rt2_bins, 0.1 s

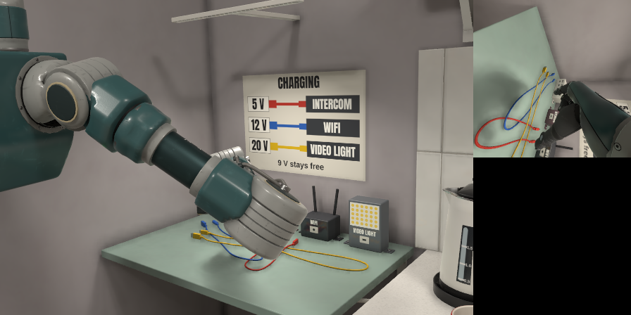R 511 -182 112, 60 -21 -77, 34 94 1, 72, tips 15 -12 123, 15 106 124, 6 44 74, -10 40 66, -21 39 60. Base. Camera -481 -731 455, 86 47 -17, 47 -88 -5

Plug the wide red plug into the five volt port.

0 127 129 128 128 128 128 65 128 128 128 128 128 128 128 128 128 128 128 128 128 128 128 131 120 132
